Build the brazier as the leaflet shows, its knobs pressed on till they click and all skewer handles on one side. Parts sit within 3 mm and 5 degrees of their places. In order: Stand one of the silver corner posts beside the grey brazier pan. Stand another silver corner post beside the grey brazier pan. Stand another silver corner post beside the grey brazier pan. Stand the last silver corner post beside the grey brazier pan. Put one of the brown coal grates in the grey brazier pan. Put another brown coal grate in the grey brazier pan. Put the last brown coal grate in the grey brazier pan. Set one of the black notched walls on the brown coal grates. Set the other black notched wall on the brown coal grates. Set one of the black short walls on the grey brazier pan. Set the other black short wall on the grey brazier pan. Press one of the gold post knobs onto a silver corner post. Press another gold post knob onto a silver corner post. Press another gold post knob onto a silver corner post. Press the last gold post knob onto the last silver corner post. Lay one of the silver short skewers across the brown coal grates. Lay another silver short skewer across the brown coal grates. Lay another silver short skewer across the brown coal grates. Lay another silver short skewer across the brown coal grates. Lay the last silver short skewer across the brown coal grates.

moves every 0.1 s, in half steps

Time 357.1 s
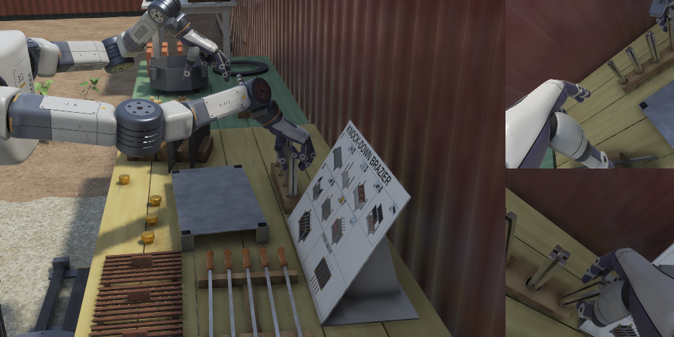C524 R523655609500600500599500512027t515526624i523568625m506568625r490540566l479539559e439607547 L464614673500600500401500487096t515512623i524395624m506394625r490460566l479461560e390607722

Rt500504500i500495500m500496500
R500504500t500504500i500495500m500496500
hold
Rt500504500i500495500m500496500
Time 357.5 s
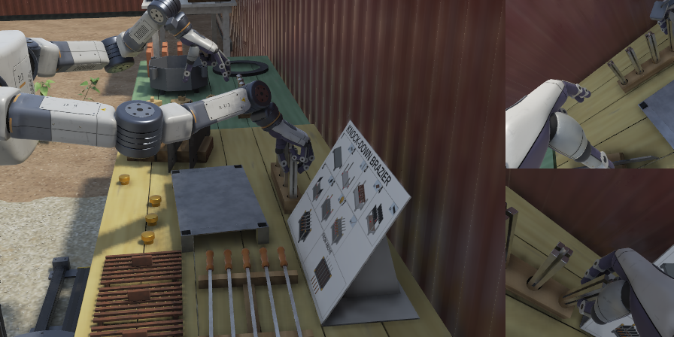C524 R523656609500600500599500512019t515530624i523563626m506563625r490540566l479539559e439608547 L464614673500600500401500487096t515512623i524395624m506394625r490460566l479461560e390607722

Rt500499500i501500500m500496500
Rt501500500i500499500m500501500
Rt501508498i499496499m500498499r500500499l500500499
Rt501516496i499493498m500496498r500500497l500500497
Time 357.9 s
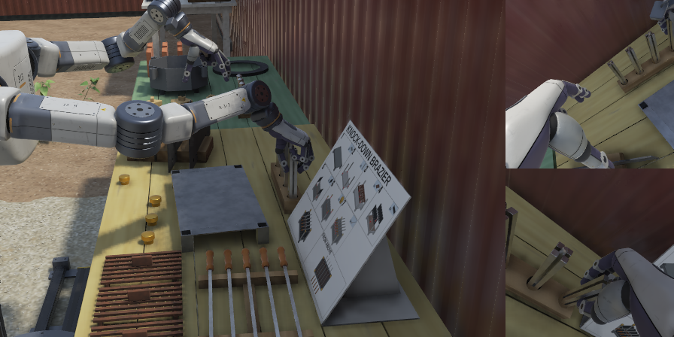C524 R523656609500600500599500512017t515530624i523561626m506563625r490540566l478539559e439608547 L464614673500600500401500487096t515512623i524395624m506394625r490460566l479461560e390607722

R500498500t501519494i499490497m500492497l501500497 L502500499t500495501i500507501m500506500
R500490500r500500497 L511506498t500488501i500515501m500512500
R500478500t502518494i498489496m500491496r500500497l501501498 L525512495t500488501i500514501m500512500
R500458500l501501498 L545520490t500487500i500511500m500512500
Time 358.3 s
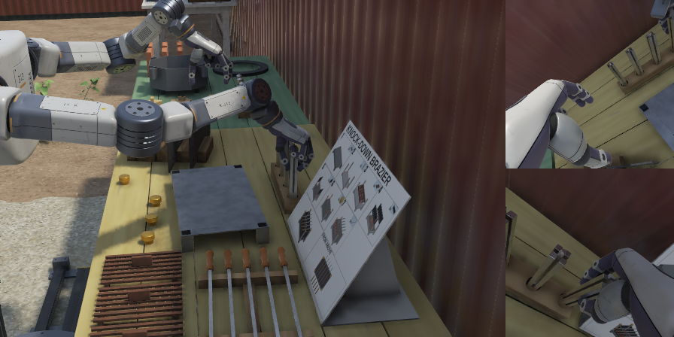C524 R523655609500600500599500512015t515532624i524561626m507563625r490540562l479539556e439607547 L466615673500600500401500487081t515502624i524408626m506404625r490460566l479461560e391608721

R499446498r500500497l500500498 L564526486500498500500t500488500i500511500m500512500
R494446490i498490497r500500497l500500498 L582534482t500487500i500511500m500512500
R486458476 L596536478500498500500t500487500i500511500m500512500
R474472452499498498500r500501497l500501498 L601536475502498499500t500489500i500510500m500512500
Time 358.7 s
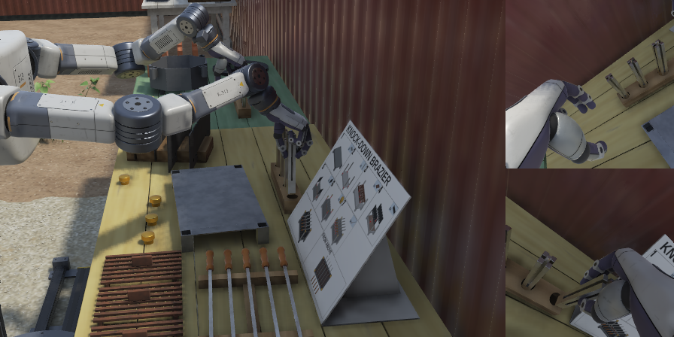C524 R521645606500600500599500512015t515532624i524561626m507562625r490540559l479540553e440603543 L483622669499600500401499486053t515487624i524421626m506418625r490460566l479461560e400610712

R463484429498496497500 L605534473501496497500t500491500i500505500m500505500
R453492412496496498500e484504386 L603534474t500498500i500504500m500505500
R447492406495496496500r500501499l500501499e476502384 L601534478502498499500t500498500
R447492406497494495500e468502387 L588534481502498499500t500497499i500504499m500504499r500500499l500500499
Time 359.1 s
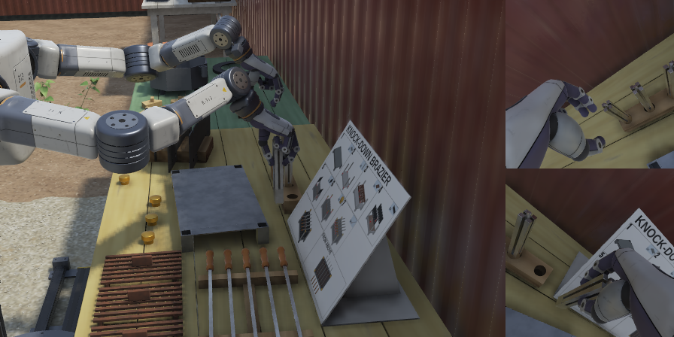C524 R511643587504600497599496515015t515532624i523561626m507562625r490541557l478541552e437604520 L507630663498600500401498484038t515480624i524427626m506427625r490460566l479461560e412609697

R448494408498494497500e464500396 L573532485t501483497i499509498m500509498r500500497l500500498
R453496416496496498500r499501499 L548530491501498497500t500495499i500503499m500503499r500500499l500500499
R461498430496496498500 L525524495t500503501i500497501m500498501r500500501l501500500
R475504457 L509514499
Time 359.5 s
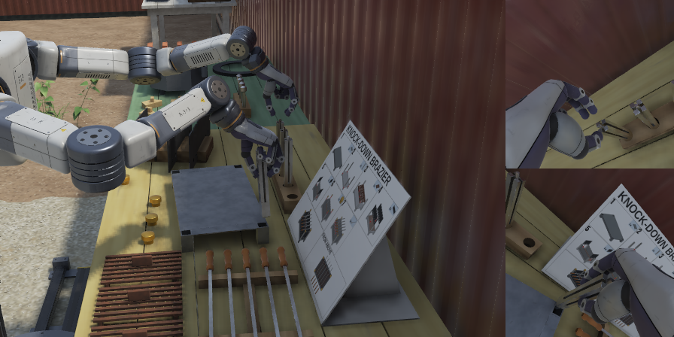C524 R503643572507600495598494518015t515532624i523561626m507562625r490542556l478542551e429605501 L516636661499600501401499483027t515473623i524431625m506431624r490460565l478461559e418608687

R484512477500498500500
R493510492 Li500499500
hold
hold
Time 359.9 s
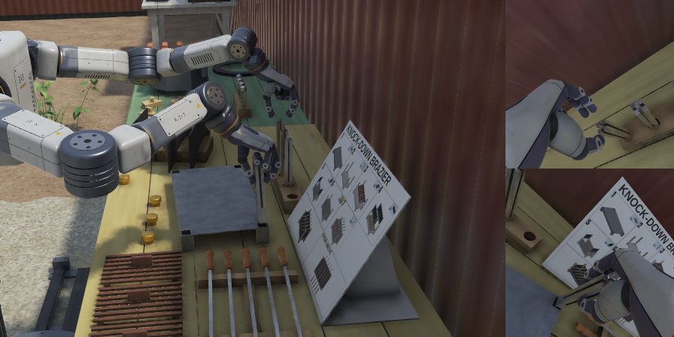C524 R501645569507600495598494519015t515532624i523561626m507562625r490542556l478542551e426606497 L516637661499600501401499483036t515478625i524428626m506428625r490460566l479461559e418609687

hold
hold
hold
R500498500499506498500
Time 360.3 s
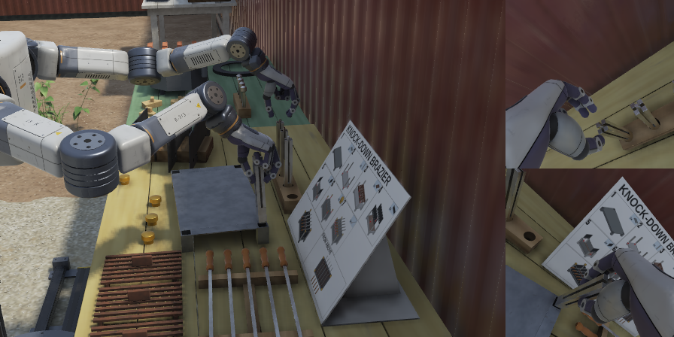C524 R501645569507600495598494519015t515532624i523561626m507562625r490542556l478542551e426606497 L516636661499600501401500483036t515479625i524428626m506428625r490460566l479461559e418609687

R499502498500514496500
R500506500501514495500
R500506500
R498504501
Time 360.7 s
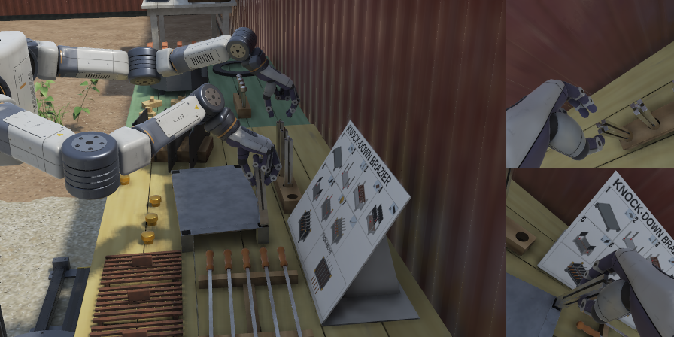C524 R501646568509599495599491511015t515532624i523561626m507562625r490542556l478542551e427607498 L516636661499600500401500483036t515479625i524428626m506428625r490460566l479461559e418609687

R495502503
R495500503501500502500
R498498501503500505500
R503496498504500507500
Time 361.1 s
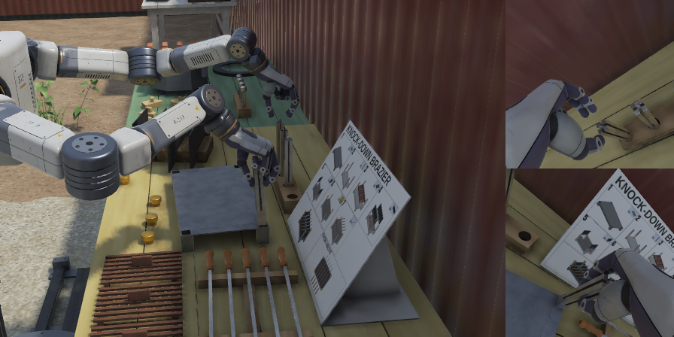C524 R501647569508600496599493511015t515532624i523561626m507562625r490542556l478542551e427607498 L516636661499600500401500483036t515479625i524428626m506428625r490460566l479461559e418609687

R506496494504500507500
R508500493506500506500
R508502493506500506500
R507504496t504518494r500501499
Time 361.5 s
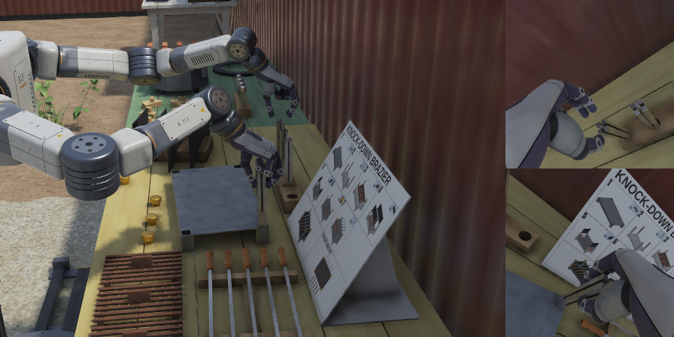C524 R502648567502600500599498511015t515532624i523561626m507562625r490542556l478542551e426608498 L516636661499600501401500483036t515479625i524428626m506428625r490460566l479461559e418609687

R503504498
R500506500
R500508500
R500508500
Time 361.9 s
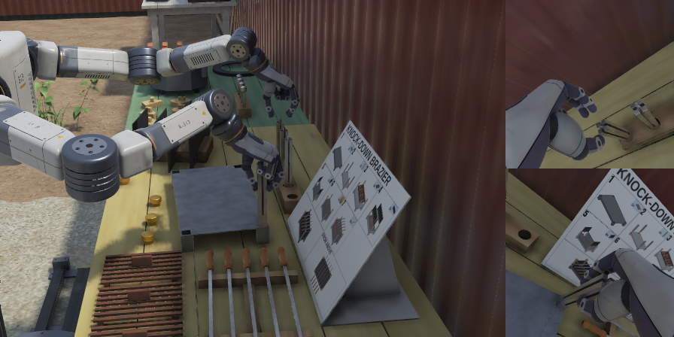C524 R503650567502600500599498511015t516532624i523561626m507562625r490543556l478542551e426608498 L516636661499600500401500483036t515479625i524428626m506428625r490460566l479461559e418609687

R500510500
R500510500
R500510500
R498510501
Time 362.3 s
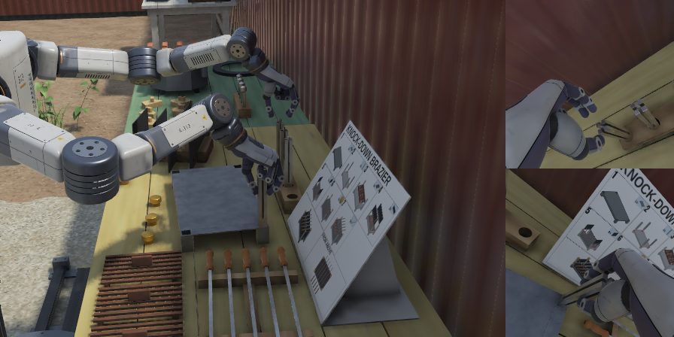C524 R503652567502600500599498511015t516532624i523561626m507562625r490543556l478542551e426609498 L516636661499600500401500483036t515479625i524428626m506428625r490460566l479461559e418609687

R497510499t502518494i499490496m499492497
R500510500
R500510500
R500508500e500496500
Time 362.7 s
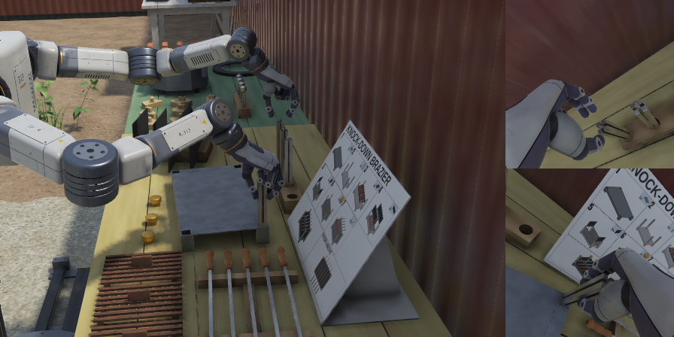C524 R503655567502600500599498511015t516532624i524561625m506562625r490543556l478542551e426611498 L516637661499600501401500483036t515479625i524428626m506428625r490460566l479461559e418609687

R498508501
R500506500
R498506501
hold
